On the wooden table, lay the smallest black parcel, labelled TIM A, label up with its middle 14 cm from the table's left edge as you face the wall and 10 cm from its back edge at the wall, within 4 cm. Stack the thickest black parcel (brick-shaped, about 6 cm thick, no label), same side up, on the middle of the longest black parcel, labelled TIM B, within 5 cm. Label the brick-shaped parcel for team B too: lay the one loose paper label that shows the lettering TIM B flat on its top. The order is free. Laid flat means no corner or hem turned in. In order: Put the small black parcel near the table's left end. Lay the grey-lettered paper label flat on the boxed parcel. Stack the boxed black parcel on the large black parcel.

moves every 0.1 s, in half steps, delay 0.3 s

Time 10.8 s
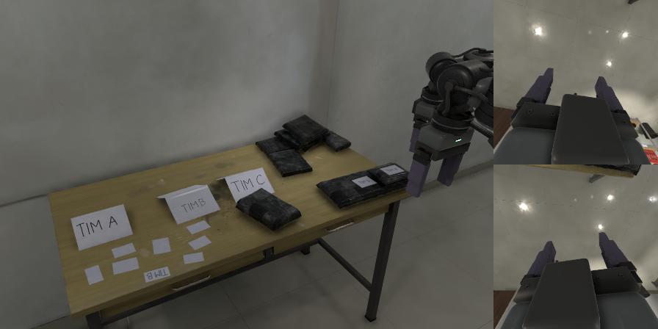C529 R623623507500600508568494573073e706563469 L592607430491600504589506545073e643565351

R523472559513476498500 L509482600505532515500
R524472557513476498493 L510482598505534515493
R524470557514476497500 L509480600506534513500
R523470559515476498493 L509480600506532513493
R523470559514476499500 L509482600506532513500
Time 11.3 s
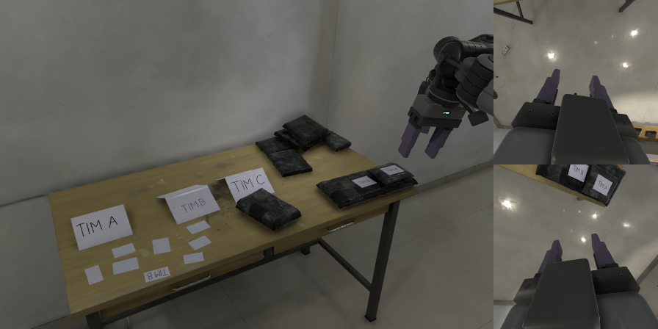C529 R629615523498598522550482585052e712563477 L594602457480597512597518516052e624567363

R524470557513476498493 L510482598506532513493
R524470557513476498500 L512480599506532513500
R521470558514476499493 L509480600506532513493
R523470559515476498500 L511480601506534513500
R522470556514474497493 L512482599506534513493
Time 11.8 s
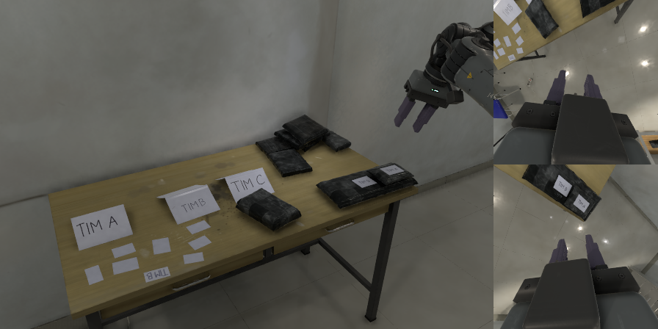C529 R635606539493594534529469591038e719561484 L597597484473593524594531488038e612566383

R522470556514474497500 L512480599506532513500
R521470558514476499493 L512480599505532515493
R523468559514476499500 L512480599505532515500
R524470557513476498493 L512480599506532513493
R522470556513476498500 L512480599506534513500
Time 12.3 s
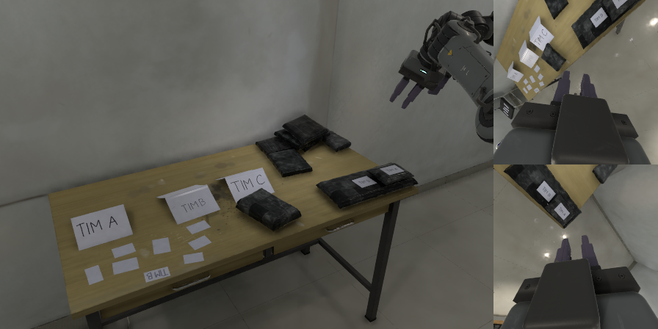C529 R641598555486589544506456590017e727558492 L600592512470588537581544461017e605559403

R520470555515476498497 L512480599506534513497
R521468558515476498500 L514480600506532513500
R522470556513476498495 L515482598506532513495
R521470553513476498500 L512482594504532512500
R517472548513478498500 L510482586504528512500
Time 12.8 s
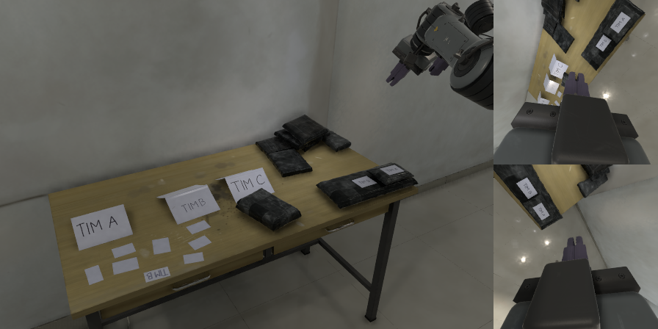C529 R647589570477582552485445582004e736552501 L603587539472582550559556442004e603546424

R513480536510484499500 L510486567504522509500
R510488522506490499500 L507492542504514505500
R504494509502494501500 L503498518502508501500
hold
R502500501500500500500
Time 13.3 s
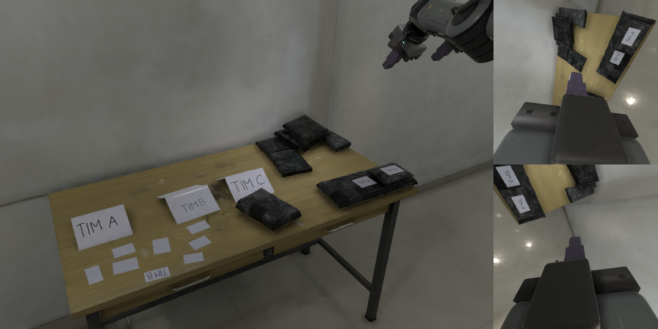C529 R652583582469578554470438572000e742546507 L606583559477578558539562432000e606532439

hold
hold
R500504500 L500502500
R500510500e502506504 L500510500e500512500
R500518500e502516504 L500518500e500522500
R500524500e501526503 L501524498e498528499
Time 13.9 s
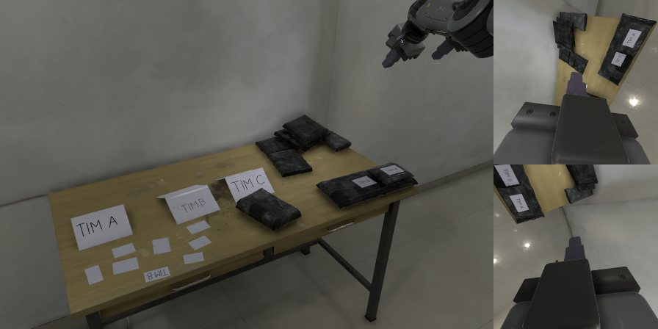C529 R652583582468578554470437572000e743546507 L606583560478578559538562432000e606532439

R498530499e500532500 L500530500e500532500
R498538499e500538500 L500538500e500538500
R501544498e501542498 L500544500e500542500
R501550498e503542499 L500548500e500544500
R500552500e503542499 L500552500e503544499
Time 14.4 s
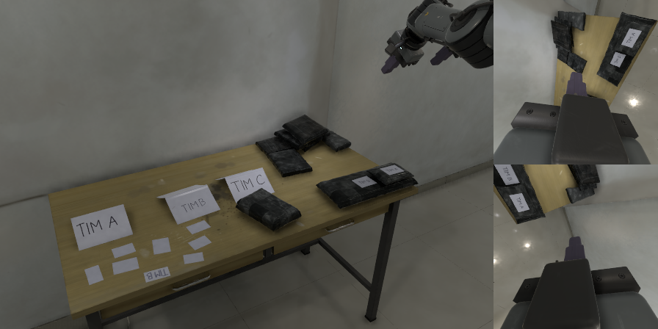C529 R652589582468578554470437572000e743553507 L606590560478578559538562432000e606540439

R499548502e501542498 L500548500e503542499
R500542500e500540500 L500542500e500540500
R500538500e500540500 L500540500e498540499
R500538500e500542500 L500540500e500540500
R500542500e500542500 L500540500e500540500
